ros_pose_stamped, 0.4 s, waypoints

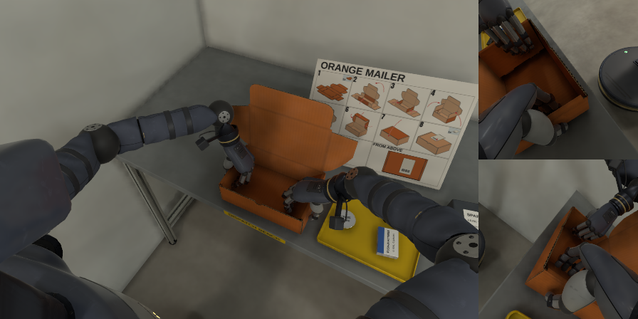R 537 -100 907, 0 5 -100, -5 100 5, 47, tips 15 19 124, 21 80 125, 4 82 125, -13 78 122, -27 80 109. L 548 129 885, -19 26 -95, 5 97 25, 4, tips 16 -37 124, 21 -55 123, 5 -56 124, -12 -55 121, -27 -55 109. Base. Camera 111 -223 1675, 51 37 -78, 51 -86 -7
right_pose: {position: {x: 0.5372, y: -0.0999, z: 0.9067}, orientation: {x: 0.024, y: -0.999, z: -0.027, w: 0.002}}
right_gripper: {position: 0.0466}
right_thumb: {thumb_x: 0.0150, thumb_y: 0.0191, thumb_z: 0.1241}
right_index: {index_x: 0.0210, index_y: 0.0799, index_z: 0.1250}
right_middle: {middle_x: 0.0041, middle_y: 0.0815, middle_z: 0.1252}
right_ring: {ring_x: -0.0127, ring_y: 0.0779, ring_z: 0.1220}
right_little: {little_x: -0.0272, little_y: 0.0800, little_z: 0.1093}
left_pose: {position: {x: 0.5485, y: 0.1293, z: 0.8851}, orientation: {x: -0.014, y: -0.987, z: -0.129, w: 0.096}}
left_gripper: {position: 0.0041}
left_thumb: {thumb_x: 0.0159, thumb_y: -0.0365, thumb_z: 0.1238}
left_index: {index_x: 0.0212, index_y: -0.0553, index_z: 0.1232}
left_middle: {middle_x: 0.0052, middle_y: -0.0559, middle_z: 0.1240}
left_ring: {ring_x: -0.0116, ring_y: -0.0546, ring_z: 0.1207}
left_little: {little_x: -0.0268, little_y: -0.0553, little_z: 0.1089}
base: {forward: 0.0000, left: 0.0000, turn_left: 0.000}

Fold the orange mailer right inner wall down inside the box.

right_pose: {position: {x: 0.5382, y: -0.1044, z: 0.8960}, orientation: {x: 0.020, y: -1.000, z: -0.006, w: -0.001}}
right_gripper: {position: 0.0362}
right_thumb: {thumb_x: 0.0151, thumb_y: 0.0246, thumb_z: 0.1236}
right_index: {index_x: 0.0211, index_y: 0.0740, index_z: 0.1250}
right_middle: {middle_x: 0.0041, middle_y: 0.0753, middle_z: 0.1252}
right_ring: {ring_x: -0.0127, ring_y: 0.0730, ring_z: 0.1220}
right_little: {little_x: -0.0272, little_y: 0.0744, little_z: 0.1093}
left_pose: {position: {x: 0.5486, y: 0.1296, z: 0.8801}, orientation: {x: -0.015, y: -0.986, z: -0.133, w: 0.099}}
left_gripper: {position: 0.0005}
left_thumb: {thumb_x: 0.0159, thumb_y: -0.0695, thumb_z: 0.1078}
left_index: {index_x: 0.0201, index_y: -0.0404, index_z: 0.1168}
left_middle: {middle_x: 0.0052, middle_y: -0.0519, middle_z: 0.1220}
left_ring: {ring_x: -0.0120, ring_y: -0.0520, ring_z: 0.1196}
left_little: {little_x: -0.0268, little_y: -0.0552, little_z: 0.1088}
